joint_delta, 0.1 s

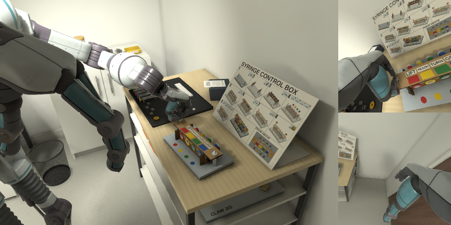R joints 76 68 -35 120 -109 96 -139, 591 -364 534, 0 0 -100, 100 0 0, 119, tips 21 -14 152, 30 130 154, 6 130 155. L joints 42 49 -48 110 18 -95 89, 638 331 97, 1 1 -100, -69 -73 -1, 4, tips 24 -39 134, 27 -71 136, 9 -55 81. Torso joints 556. Base. Camera 770 -581 729, -16 82 -54, 99 15 -7

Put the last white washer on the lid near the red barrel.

R501500500501500501501500 L499495501498492487510496t501495498i501505498m500500500 B500500500
